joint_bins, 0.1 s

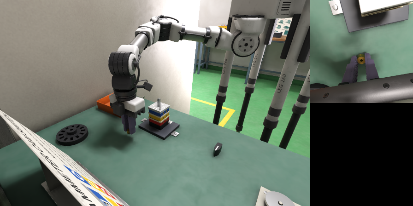R joints 39 100 -101 90 -79 80 24, 797 45 36, -1 0 -100, -41 91 0, 17. Torso joints 633. Base. Camera 945 510 390, -41 -78 -47, -88 48 -1

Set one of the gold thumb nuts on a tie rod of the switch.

128 129 131 128 129 131 103 0 128 128 128 128
